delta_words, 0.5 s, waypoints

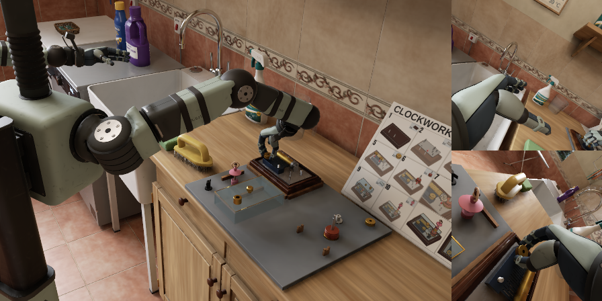R 151 688 1146, 0 100 0, -61 1 79, 19, tips 13 23 104, 20 54 105, 5 55 105, -9 34 54. L -341 490 1414, 93 15 -33, -33 0 -94, 81, tips 13 10 103, 18 -89 104, 3 -89 105, -11 -90 102. Base. Camera 761, 2 51 86, 100 -3 0

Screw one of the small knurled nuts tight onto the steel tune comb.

R right 0 cw 17 tipleft 1 close 15t500512497i499494498m500495498r500501495 L right 0 tipaway 0 B500500500
